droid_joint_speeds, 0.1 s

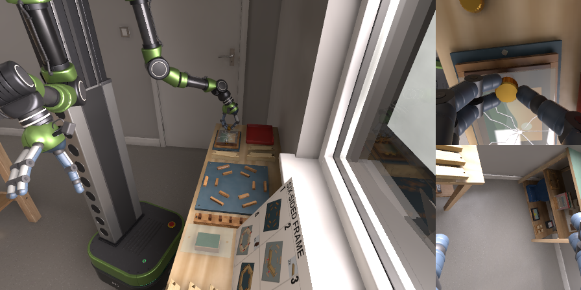R joints 52 -17 135 22 -109 23, 347 -474 362, 53 -50 -68, 8 -77 63, 126, tips 0 -75 146, 12 74 147, -12 74 147. L joints 47 0 72 36 -48 119, 387 480 57, -2 -1 -100, 100 7 -2, 15, tips 0 17 144, 12 -16 146, -12 -15 146. Torso joints 837. Base. Camera 835 -691 722, -34 77 -53, 91 41 0

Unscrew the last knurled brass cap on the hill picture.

[0.00, 0.00, 0.00, 0.00, 0.00, 0.00, 0.00, 0.000, 0.000, 0.000, 0.000, 0.000, 0.000, 0.000, 0.000, 0.000, -0.17, -0.09, 0.09, -0.90, 0.39, 1.48, 1.00, 0.000, 0.000, 0.000, 0.000, 0.000, 0.000, 0.000, 0.000, 0.000, 0.000, 0.000, 0.000, 0.00]
